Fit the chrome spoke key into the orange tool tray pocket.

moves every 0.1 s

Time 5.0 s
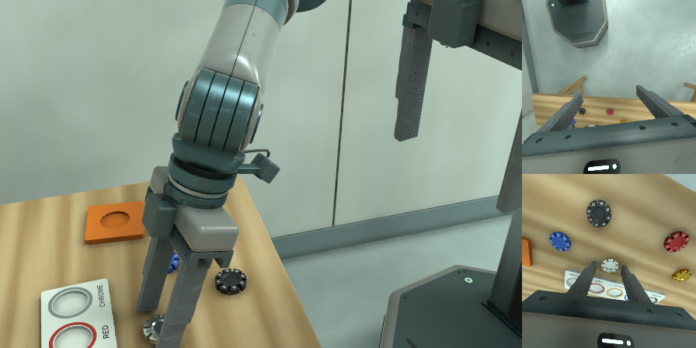C533 R465630366470594484547500412059e508552459 L541577368500600500547500412128e611520320

hold
hold
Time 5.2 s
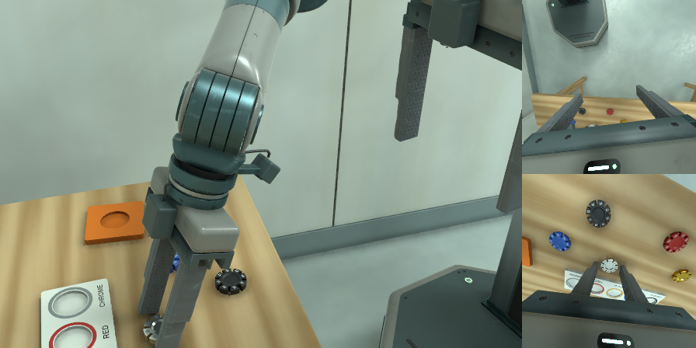C533 R465630366470594484547500412039e508552458 L541577368500600500547500412128e611520320

R501498502500500500460
R501498502499500500490
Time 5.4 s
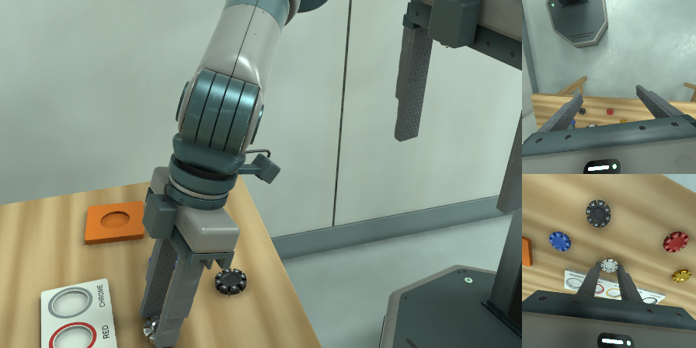C533 R465630366470594484547500412039e508552458 L541577368500600500547500412128e611520320

R501497502499500500490
R501494502500500500490
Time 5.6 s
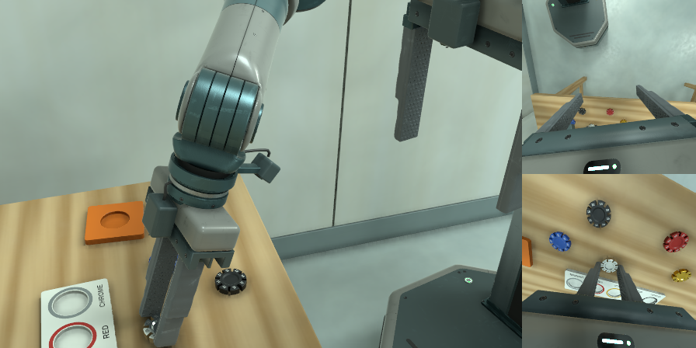C533 R465629366470594484547500412039e508552459 L541577368500600500547500412128e611520320

R501489501500500500500
R501483501
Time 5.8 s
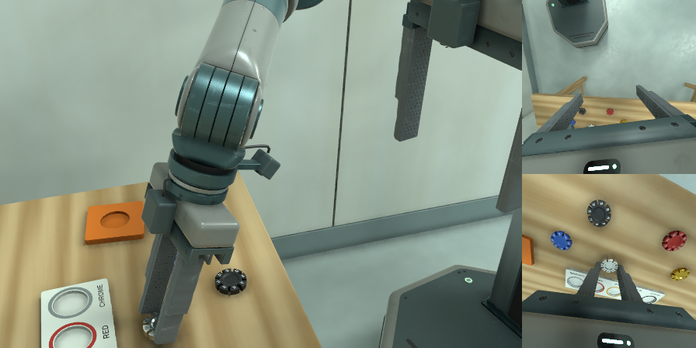C533 R465628366470594484547500412039e507551459 L541577368500600500547500412128e611520320

R501480501
R501481502
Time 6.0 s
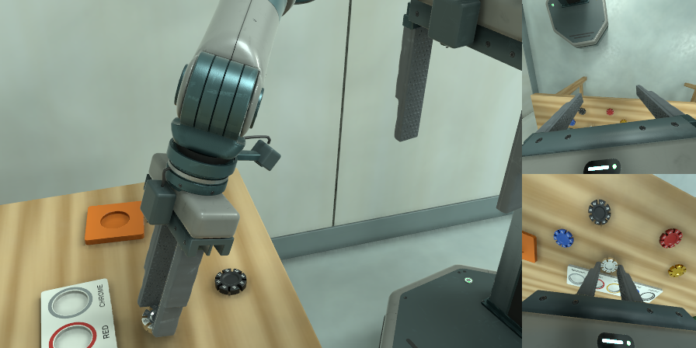C533 R465624366470594484547500412039e507549459 L541577368500600500547500412128e611520320

R501486502
R501492502
